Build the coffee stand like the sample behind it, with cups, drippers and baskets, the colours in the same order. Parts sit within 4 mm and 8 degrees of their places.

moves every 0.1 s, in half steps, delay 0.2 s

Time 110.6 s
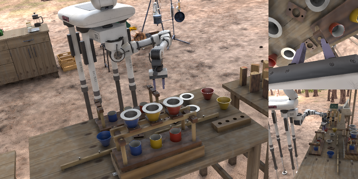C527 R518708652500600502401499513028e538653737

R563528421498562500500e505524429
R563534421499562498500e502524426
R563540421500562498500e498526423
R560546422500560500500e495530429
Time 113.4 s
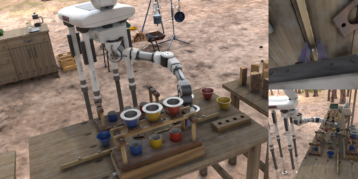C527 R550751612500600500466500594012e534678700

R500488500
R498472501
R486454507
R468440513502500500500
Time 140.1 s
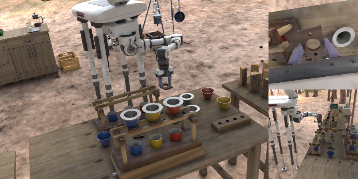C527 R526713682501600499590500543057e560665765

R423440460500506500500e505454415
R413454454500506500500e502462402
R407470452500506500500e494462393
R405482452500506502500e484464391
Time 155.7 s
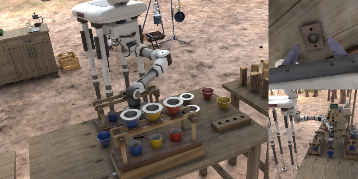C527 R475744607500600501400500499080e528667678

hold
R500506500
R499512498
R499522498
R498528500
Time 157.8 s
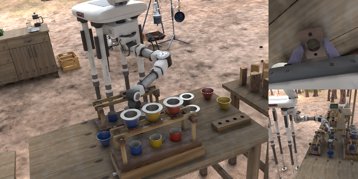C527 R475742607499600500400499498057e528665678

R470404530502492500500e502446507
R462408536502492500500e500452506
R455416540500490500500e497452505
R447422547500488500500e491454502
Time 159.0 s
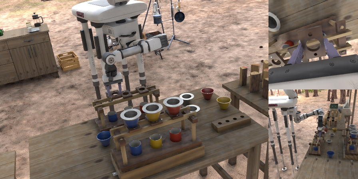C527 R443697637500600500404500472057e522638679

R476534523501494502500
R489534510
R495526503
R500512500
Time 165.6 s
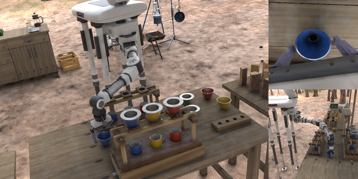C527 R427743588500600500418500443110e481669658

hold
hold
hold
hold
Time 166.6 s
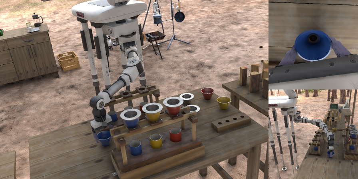C527 R427741588500600500418500443089e481668658

R502420515e523450506
R504408526e531442508
R507404539e540440512
R508408551e548446516
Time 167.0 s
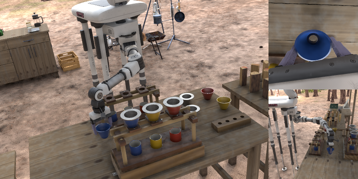C527 R428725590500600500418500443089e486658659

R509416562e552446521
R509422570e553448526
R510428577501500502500e555452528
R512434583e552454529
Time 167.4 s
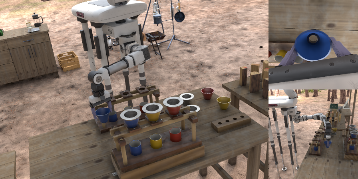C527 R430706603500600499418500443089e497646664

R513440588
R512446592
R512456594
R511466596e544486530
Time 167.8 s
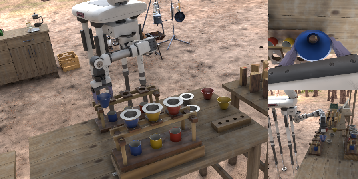C527 R432693622499600499418499443089e509637671

R511480587e542506523
R510496577e538510520
R507516555
R504528534
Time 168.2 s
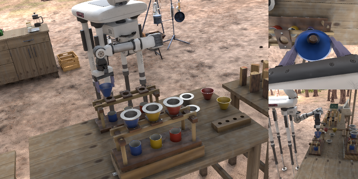C527 R435689640499600499418499443089e518636677

R502530515
R501524504
R500514500
R498504500
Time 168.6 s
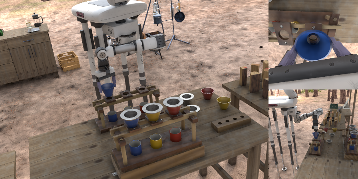C527 R436694645499600500418500443089e520639677

hold
hold
hold
R500504502500500498500
R498508501
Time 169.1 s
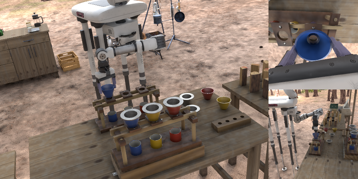C527 R435695645499600500418499443089e520639677

R498510500
R500510500
R500510500
R500508500
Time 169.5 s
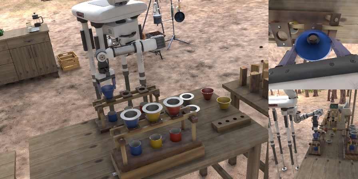C527 R435697645500600500418500443089e520640676

R500508500
R500508500
R500508500
R500508500
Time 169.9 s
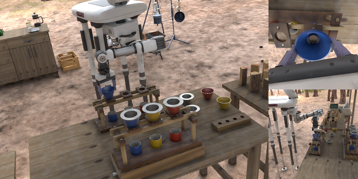C527 R435699645500600500418500443089e520641676

hold
hold
R500502500500500500517
hold
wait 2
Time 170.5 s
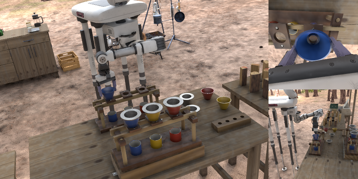C527 R435700645500600500418500443089e520641676

hold
hold
R500498500
R500488500
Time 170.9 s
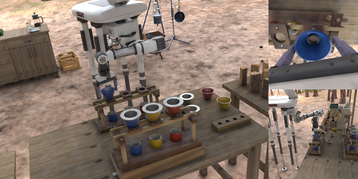C527 R435700645500600500418500443106e520641676

R500474500
R502460500
R508452502e503470513
R531462510e522474526
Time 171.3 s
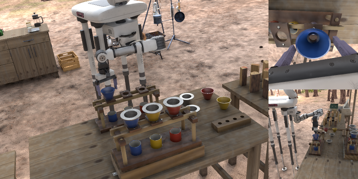C527 R435695645500600500418500443106e520639677

R556474516e544490538
R581488522
R597498524500500500504
R602504527
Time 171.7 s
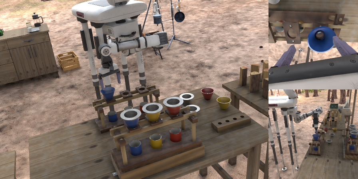C527 R446689648500600500418500443106e528637685

R604508528e574516582
R606512528
R606514528
R604516528
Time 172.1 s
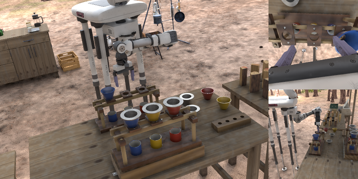C527 R469691654500600499418500443110e545641702

R602516527e547524592
R604518528
R604520528
R604520528
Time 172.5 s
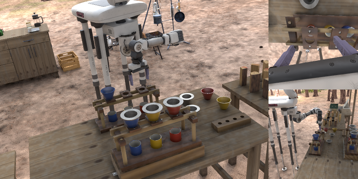C527 R491694660500600499418500443110e556647722

R602522527e521530590
R602522529e513522588
R602522527
R604524528
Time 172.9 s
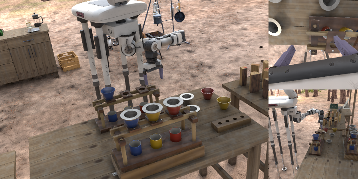C527 R513699666500600500417500443110e560654742

R602526527
R602526527e497520563
R602528527e494514556
R602528529
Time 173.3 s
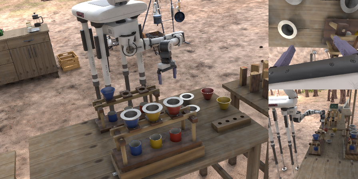C527 R535704672500600500418500443110e561660757

R600530529
R600532527
R600532527e495512530
R600534527
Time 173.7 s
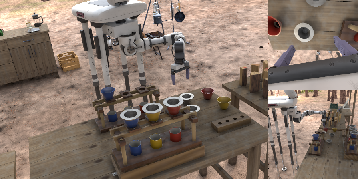C527 R557710678500600500418500443110e559665767

R599536527
R597540526
R595542526e500512502
R585542523
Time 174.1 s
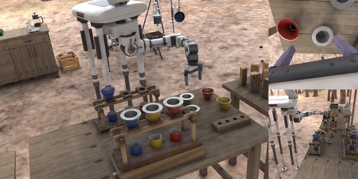C527 R578718684500600500418500443110e558669771

R573542520
R556540514
R539538510
R523530506
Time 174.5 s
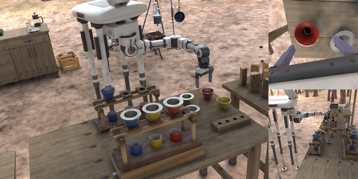C527 R594727688500600499418500443110e558673771

R512522503
R504512501
hold
hold
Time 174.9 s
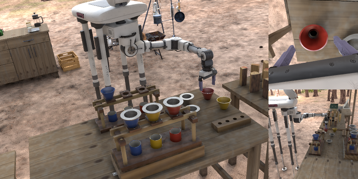C527 R598732689500600499418500443110e558675770

R499506498
R499514496
R499524496501500502500e500504492
R499530496
R500534498
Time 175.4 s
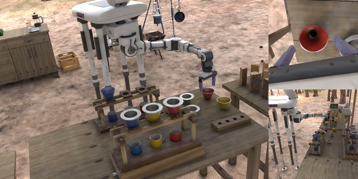C527 R598734688500600500418500443110e558676769

R500536500
R500526500
R500516500500500500474
R500508500
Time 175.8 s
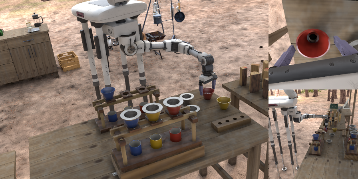C527 R598741688499600500418499443110e558679768

hold
hold
R500500500
hold
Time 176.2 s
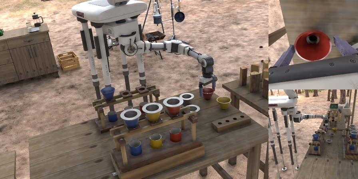C527 R598743688499600500418499443108e558680768

hold
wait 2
R500488500
R498474500
R488454497
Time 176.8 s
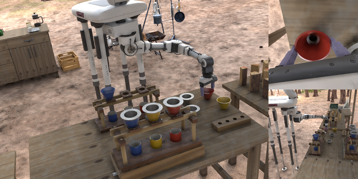C527 R597743688499600500418499443088e558680768

R471440493e502468509
R447432489e501466513
R428430484e502466509
R416434481e500474506
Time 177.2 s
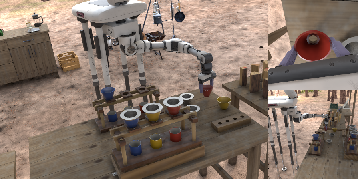C527 R593732687500600500418500443088e558674770

R411438478e501472502
R407444477
R402448478
R403448476
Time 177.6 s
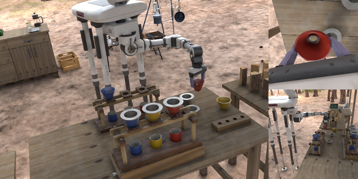C527 R575719683500600500418500443088e558668771

R401452475
R401454477
R399456477e506460468
R399458477500498500500e502428466
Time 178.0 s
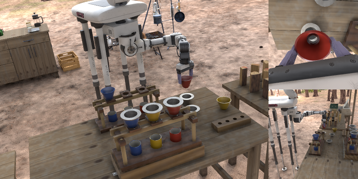C527 R554708678500600500418500443088e559665766

R399458475e500428457
R397462474500500502500e500452449
R397464474e500468440
R397466474e498468434
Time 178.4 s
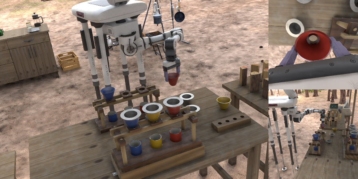C527 R533699673501600500418501443088e560652757

R395466474e494466424
R395472476e489464421
R397476476e485466420
R404484478e482470423
